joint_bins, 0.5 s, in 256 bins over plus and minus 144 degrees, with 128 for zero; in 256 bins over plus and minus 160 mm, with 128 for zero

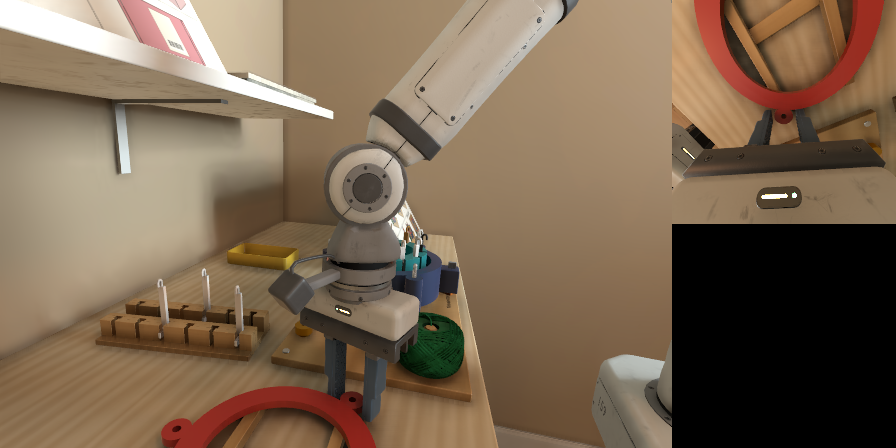R joints -23 20 121 0 39 129, 458 171 803, 0 0 -100, 96 -26 0, 33. Torso joints 359. Base. Camera 362 482 1060, 36 -91 -22, -93 -37 3

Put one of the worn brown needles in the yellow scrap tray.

128 127 128 128 130 128 77 128 128 128 128
